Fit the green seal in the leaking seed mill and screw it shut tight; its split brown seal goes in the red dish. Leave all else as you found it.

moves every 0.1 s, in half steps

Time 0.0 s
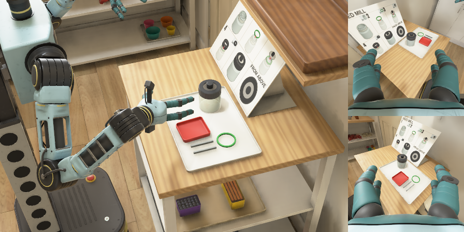C544 R489735507546539580589486456112t519434631i519566631m481566631r481434631e408765471 L457732638572546448441500419112t519566631i519434631m481434631r481566631e364762670

R498498501 L498500501
R497504499 L498504501
R497516499e500518500 L497516499e500518500
R497534499e500536500 L497534499e500536500
R498552501e498552501 L497552499e497552499
R498562501e495556504 L498562501e494558495
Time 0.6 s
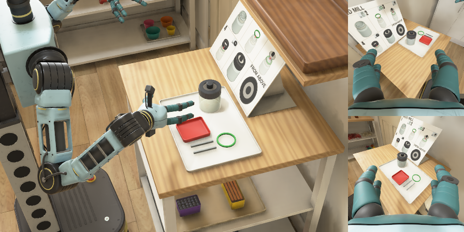C544 R489740507546539580589486456112t519434631i519566631m481566631r481434631e408770471 L457737638572546448441500419112t519566631i519434631m481434631r481566631e364767669

R498560501e495556504 L498560501e494556495
R496556501e497554503 L496554501e497554499
R498550501e500552500 L496550499e498552501
R498550501e502552499 L498550501e501550502
R497542499e505550496 L498544501e506548505
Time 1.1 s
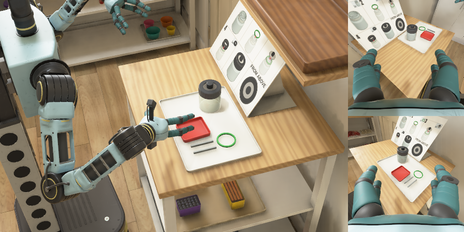C544 R489752507546539580589486456112t519434631i519566631m481566631r481434631e407781472 L456749638572546448441500419112t519566631i519434631m481434631r481566631e363778669

R497530499e506540494 L498530501e508538506
hold
hold
L497500499
hold
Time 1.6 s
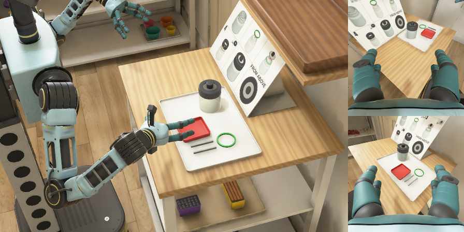C544 R489756507546539580589486456112t519434631i519566631m481566631r481434631e408786471 L456753638572546448441500419112t519566631i519434631m481434631r481566631e364783670

hold
Re509508510
Re525522528
Re542532546
Re551534557
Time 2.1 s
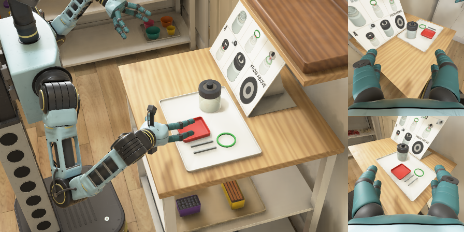C544 R489756507546539580588486455112t519434631i519566631m481566631r481434631e411789474 L456753638572546448441500419112t519566631i519434631m481434631r481566631e364783670

R499498503501502504500t500511500i500490500m500490500r500510500e547526550 L500500500t500495500i500505500m500505500r500495500
R499498504503506516500t500512500i500488500m500488500r500512500e534512527 L501502497499502498500
R501498510508514533500t500511500i500489500m500489500r500511500 L506504492497502497500t500495500i500505500m500505500r500495500
R505496517512524551500t500506501i500489502m500489502r500511502 L511508488497502497500t500495500i500505500m500505500r500495500
R510496526516534566500t500502500i500498500m500498500r500502500 L516512483497502497500t500497501i500504501m500504501r500496501
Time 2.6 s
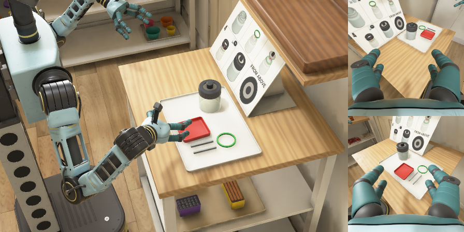C544 R489756509545544578585507447087t519448632i519551632m481551632r481449632e418791479 L458754637572544447441500420101t519558631i519441631m481441631r481559631e365784669

R515496535517540574500t500509501i500487501m500487501r500513501 L521516479497502497500t500487502i500520503m500520503r500480503
R519496542518544576500t500500499i500501498m500501498r500499498 L528520475496504495500t500497500i500505501m500505501r500495501
R521496546518546576500t500507500i500489500m500489500r500511500 L533524471496504495500t500489500i500517501m500517501r500483501
R521496548517550574500t500496499i500506499m500506499r500494499 L535526466496504495500t500506499i500492498m500492498r500508498
R522496550516554572500 L537528463496502495500t500506499
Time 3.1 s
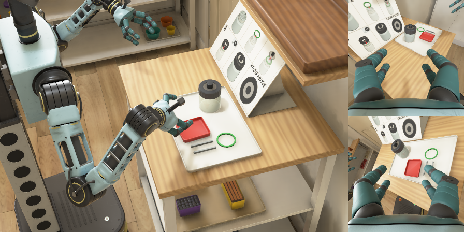C544 R494756518540559570545553429079t519452632i519547632m481547632r481453632e425784471 L465759631572541444438500421085t519552632i519451633m481451633r481549633e367786666

R522496552516556571500t500495499 L539528463496502495500
R523496554515558569500 L539528463496504493500
R523496554515560569500t500499500e559444480 L539528463496504495500e524518469
R523498554513562567500 L541528462496504495500
R524496555512564565500 L541528462496502495500
